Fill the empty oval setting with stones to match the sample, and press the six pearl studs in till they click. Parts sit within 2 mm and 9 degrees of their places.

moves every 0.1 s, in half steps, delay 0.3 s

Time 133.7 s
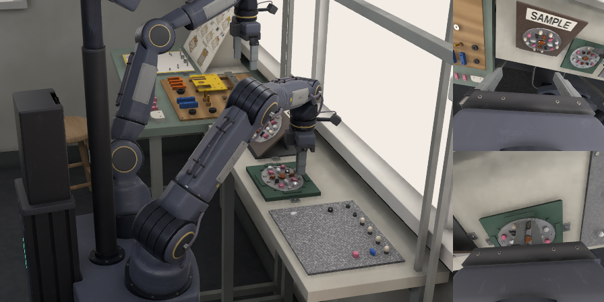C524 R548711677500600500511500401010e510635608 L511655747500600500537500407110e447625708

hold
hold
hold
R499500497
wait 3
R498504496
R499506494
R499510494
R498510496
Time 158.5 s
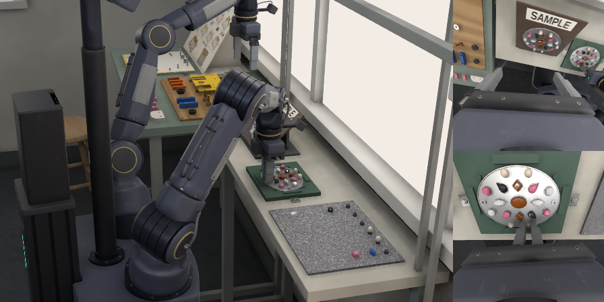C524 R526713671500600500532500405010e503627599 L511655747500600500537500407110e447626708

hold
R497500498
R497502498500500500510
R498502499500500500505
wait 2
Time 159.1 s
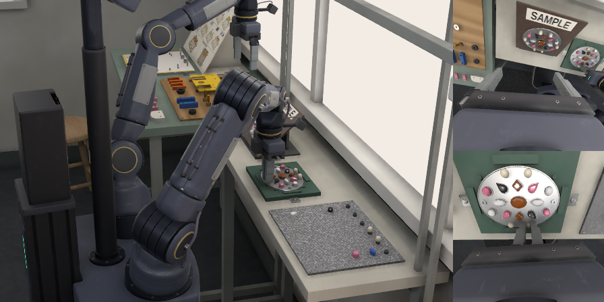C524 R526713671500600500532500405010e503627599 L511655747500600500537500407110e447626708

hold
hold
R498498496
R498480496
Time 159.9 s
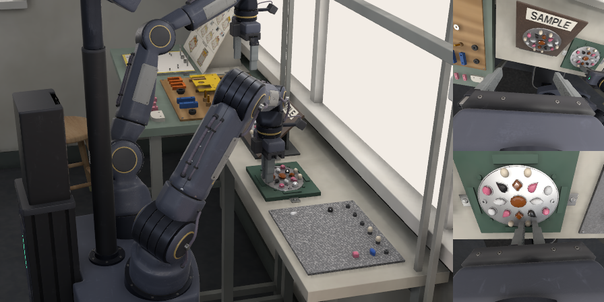C524 R525712670500600500532500405015e503627599 L511655747500600500537500407110e447626708

R550488434500502500500
R559496424500502500500
R564502420500502500500
R567504414500504500500
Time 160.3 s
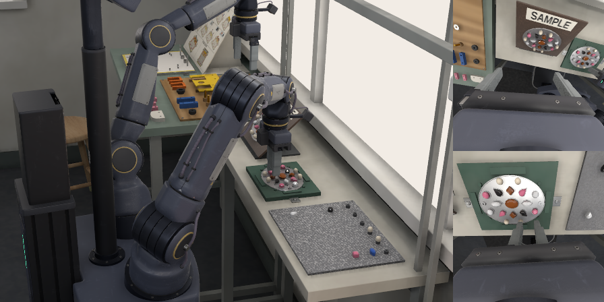C524 R530705665500600500531500405024e502625593 L511655747500600500537500407110e447626708

R566504416
R565502418
R566502416499502497500
R566504416
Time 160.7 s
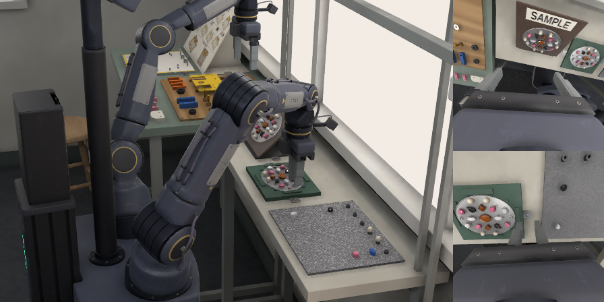C524 R544704648499600500529500404024e503624583 L511655747500600500537500407110e447626708

R566504416500502500500
R565502418500504500500
R565502418
R567502414
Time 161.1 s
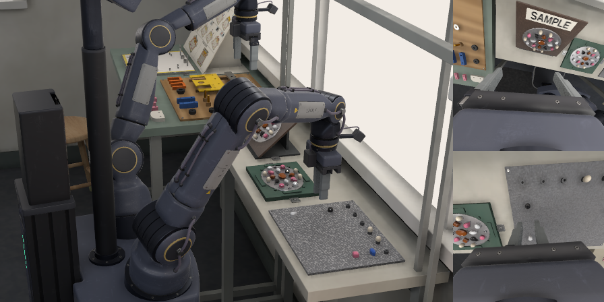C524 R558705631500600500528500404024e504625575 L511655747500600500537500407110e447626708

R565504418500502500500
R560508422
R551514433498502499500
R541520445498502499500
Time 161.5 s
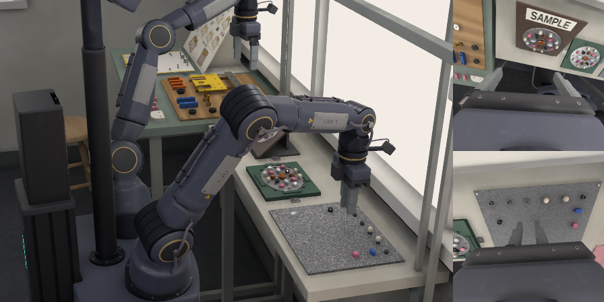C524 R574705612500600500527500404024e508628570 L511655747500600500537500407110e447626708

R528522463
R514516481
hold
R498500499
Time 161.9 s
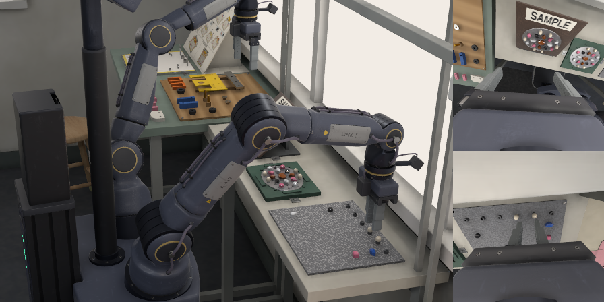C524 R585708599500600500525500403024e513632568 L511655747500600500537500407110e447626708

hold
hold
hold
R497500501
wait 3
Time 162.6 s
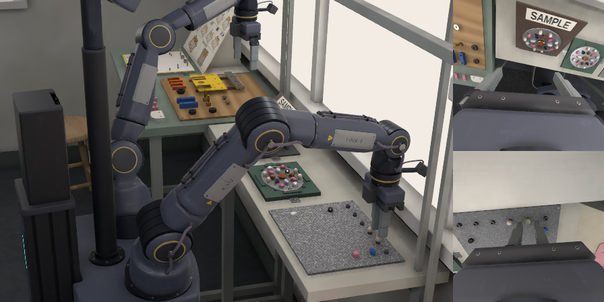C524 R586709597500600500525500403024e513632568 L511655747500600500537500407110e447626708

R497514501500502500500
R497524501
R497528501
R496522500
R497514501
hold
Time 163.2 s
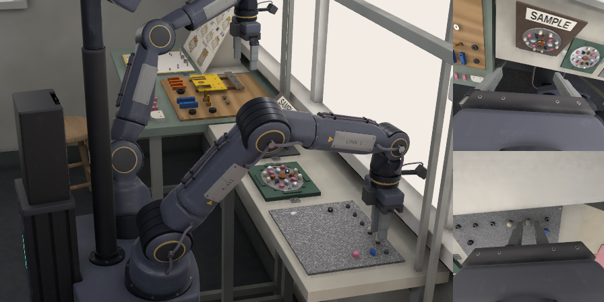C524 R586712598500600500524500403024e514632568 L511655747500600500537500407110e447626708

R498500499
R497500498500500500476
hold
hold
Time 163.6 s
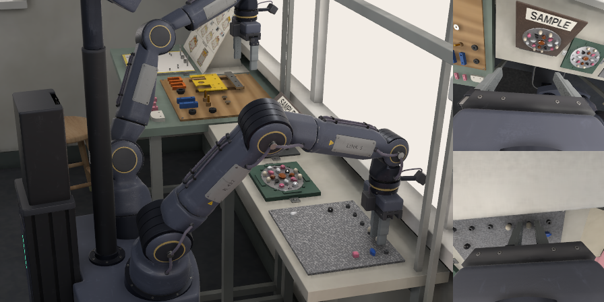C524 R586715598500600500524500403024e515633569 L511655747500600500537500407110e447626708

hold
hold
hold
hold
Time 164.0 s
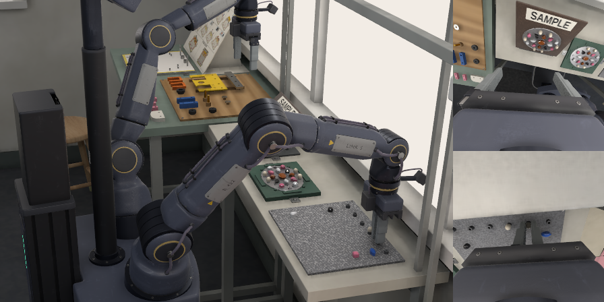C524 R586715598500600500524500403010e515633568 L511655747500600500537500407110e447626708

hold
R498478499
R496456502
R485450517
R472464534500502500500
R456474555
R446484572
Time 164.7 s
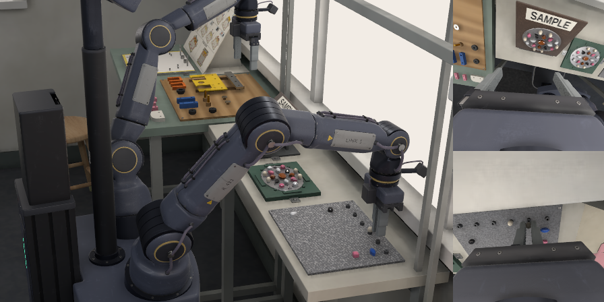C524 R586709598500600500524500403010e514632568 L511655747500600500537500407110e447626708

R436494585e495494523
R432498592500502500500
R428502594
R432502592
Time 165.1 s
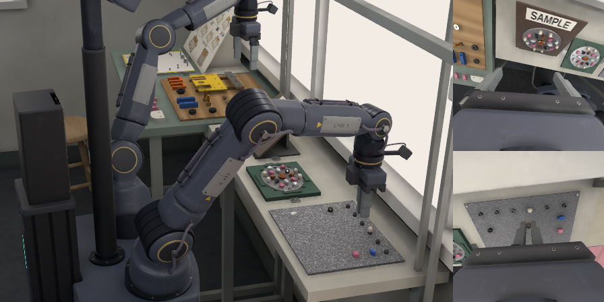C524 R577704611500600500523500403010e509629571 L511655747500600500537500407110e447626708

R428502594502502501500
R432502592
R431502593
R432504592500502500500
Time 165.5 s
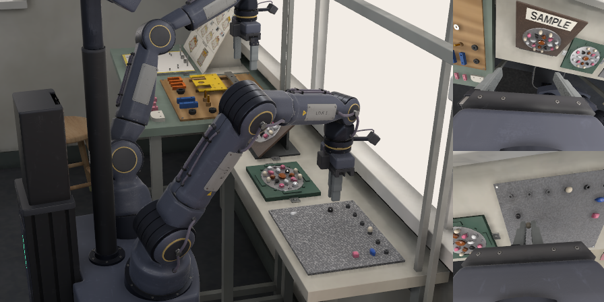C524 R560704633500600500522500402010e506626578 L511655747500600500537500407110e447626708

R434508584
R441512576
R454518559
R467524543
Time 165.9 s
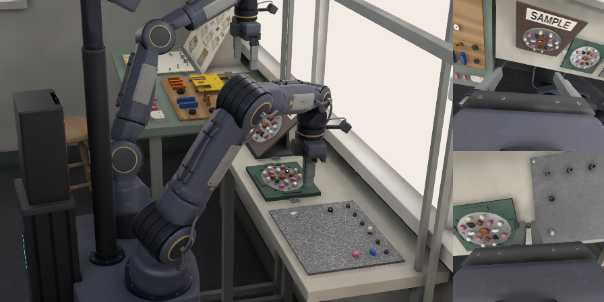C524 R547705652500600499521499402010e504626587 L511655747500600500537500407110e447626708

R482528522
R492526505
R498516496
hold
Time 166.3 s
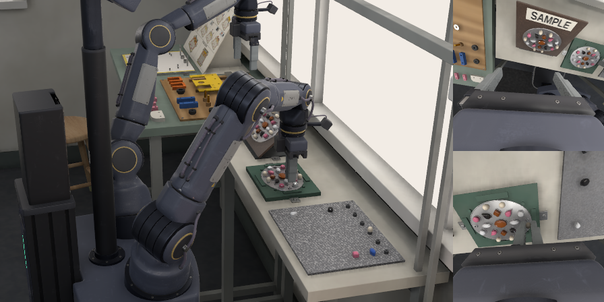C524 R540708662500600500521500402010e504627593 L511655747500600500537500407110e447626708

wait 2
R498500499500502500500
R499502497
R501506498
R502508497
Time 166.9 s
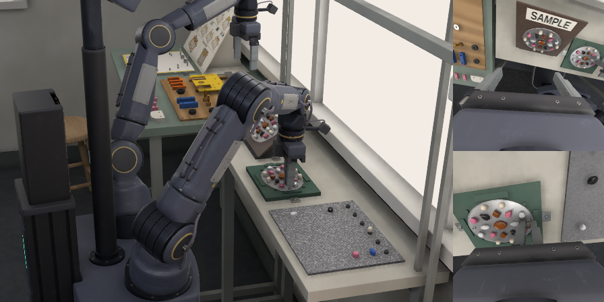C524 R539711662500600500520500402010e505627594 L511655747500600500537500407110e447626708

R499510497
R497508498
hold
R498502499
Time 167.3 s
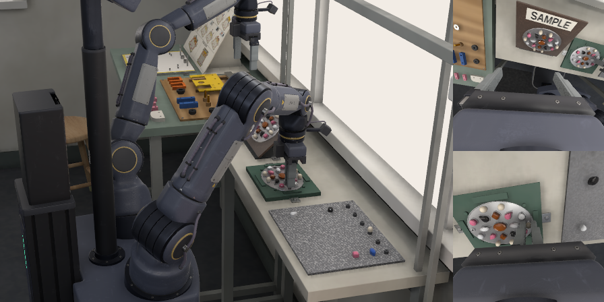C524 R540712662500600500520500402010e505628595 L511655747500600500537500407110e447626708

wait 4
R498500496
hold
hold
R499502497
hold
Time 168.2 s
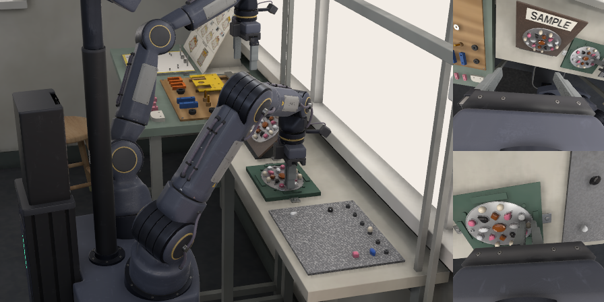C524 R540713662500600500520500402010e505628595 L511655747500600500537500407110e447626708

hold
R499506497
R499512497
R498514496
R498518496
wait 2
R498506496
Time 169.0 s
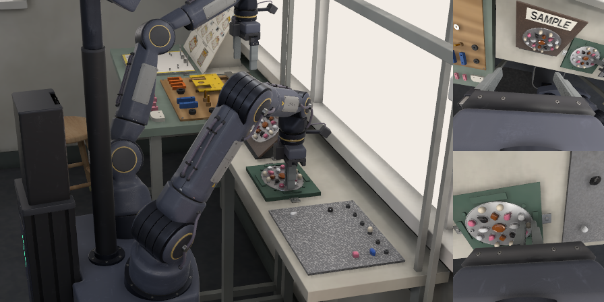C524 R540713662500600500520500402010e506628595 L511655747500600500537500407110e447626708

R498496496
R498494496
hold
hold
hold
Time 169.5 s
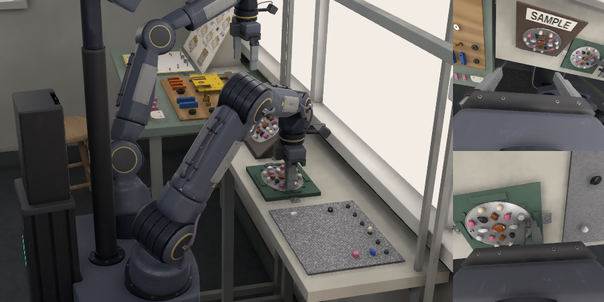C524 R540713662500600500520500402010e505628595 L511655747500600500537500407110e447626708

R499500497
R499502497500500500510
R499504497500500500504
hold
hold
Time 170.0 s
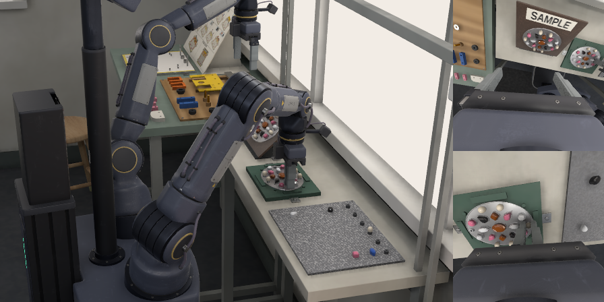C524 R540713662500600500520500402010e505628595 L511655747500600500537500407110e447626708

hold
hold
R498496499
R498478499
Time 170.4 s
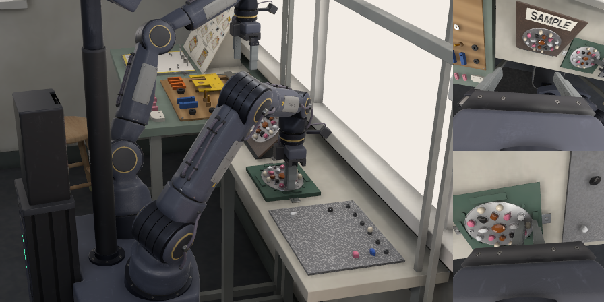C524 R540713662500600500520500402014e506628595 L511655747500600500537500407110e447626708

R500460496501500498510
R508458484
R522470469500498500500
R538480450
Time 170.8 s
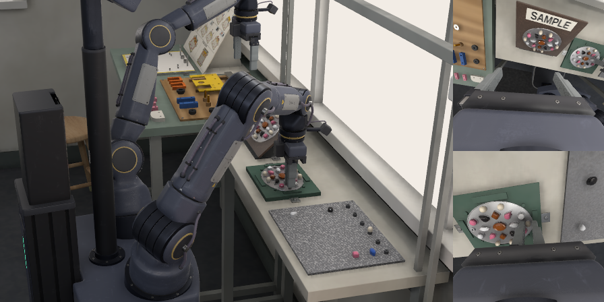C524 R540710662500600500520500402014e505627594 L511655747500600500537500407110e447626708

R548490438
R555498426
R561502420500498500500
R562504418
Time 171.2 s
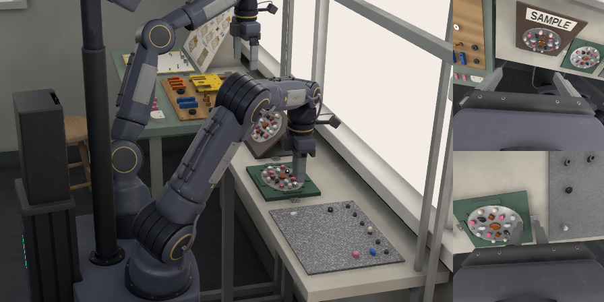C524 R546704654500600500521500402024e504626590 L511655747500600500537500407110e447626708

R561504420500498500500e528516473
R560504422
R564504420
R561504420500498500500
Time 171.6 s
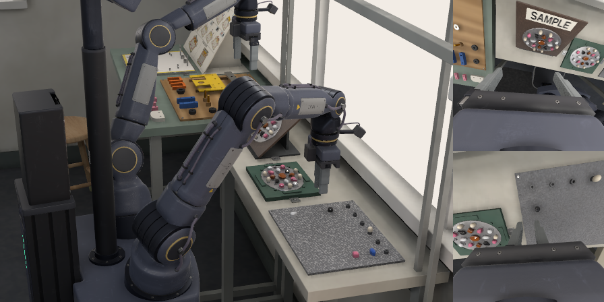C524 R559704638500600500522500402024e506626582 L511655747500600500537500407110e447626708

R560506422
R555510426
R551514433498498499500
R540520447
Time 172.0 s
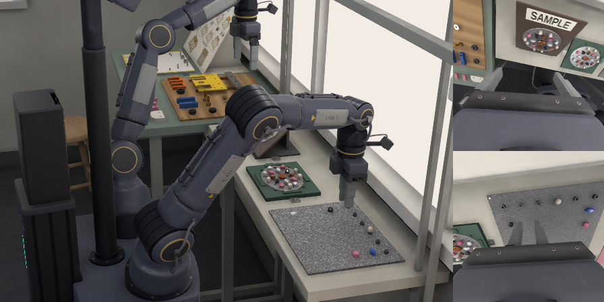C524 R572705622499600500523501403024e509628575 L511655747500600500537500407110e447626708

R527522465
R512514481501500498500
R503506492
hold
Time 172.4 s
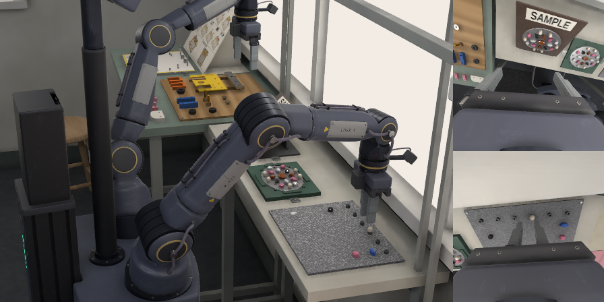C524 R583709609499600500524500403024e514632572 L511655747500600500537500407110e447626708

hold
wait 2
R497500501
hold
R497500501
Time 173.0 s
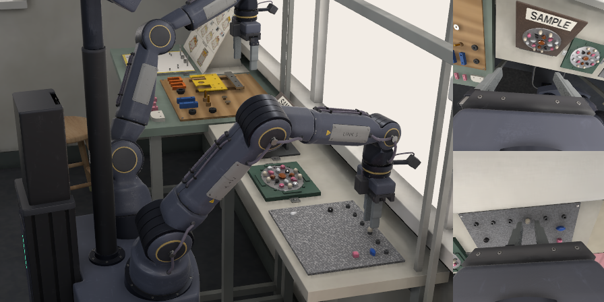C524 R583709608500600500524500403024e514632571 L511655747500600500537500407110e447626708

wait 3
R498512499
R498524499
R498528499
R498522499500498500500
R498512499
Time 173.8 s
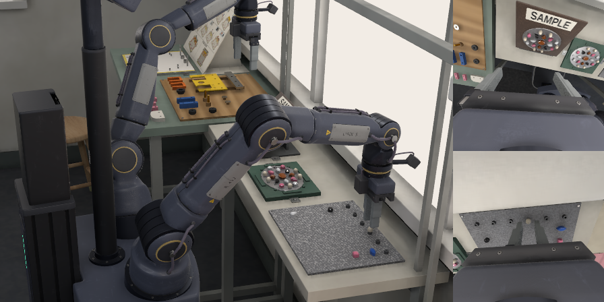C524 R583710608500600500524500403024e514632572 L511655747500600500537500407110e447626708

R496506500
hold
R498500499500500500476
R498500499
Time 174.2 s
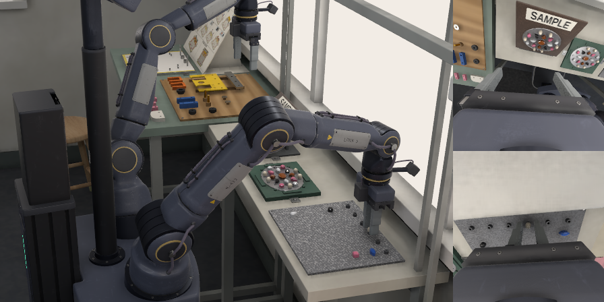C524 R584714608500600500525500403024e515633572 L511655747500600500537500407110e447626708

hold
hold
hold
hold
